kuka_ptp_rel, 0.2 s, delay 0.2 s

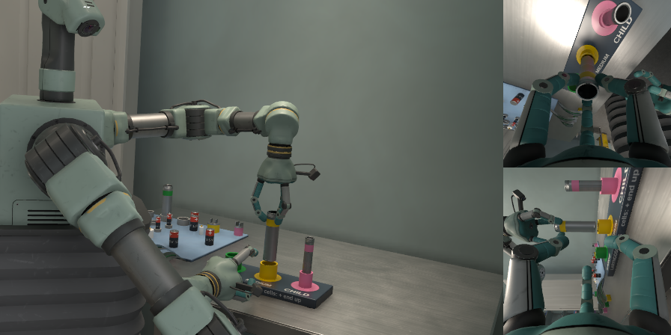R joints 42 37 -92 126 -37 -53 -44, 433 30 96, 70 71 0, -36 35 -87, 61, tips 0 -39 146, 33 19 146, -33 19 146. L joints 94 30 -85 90 -128 120 -59, 537 146 180, 0 1 -100, 19 -98 -1, 27, tips 0 22 146, 19 -10 146, -18 -10 146. Torso joints 436. Base. Camera 33 -1167 520, 31 94 -16, 95 -30 8

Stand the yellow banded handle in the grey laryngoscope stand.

L: PTP_REL {A1 -1.32, A2 0.11, A3 -0.15, A4 0.18, A5 -0.49, A6 -1.18, A7 0.61}
L: GRIP(11.9)
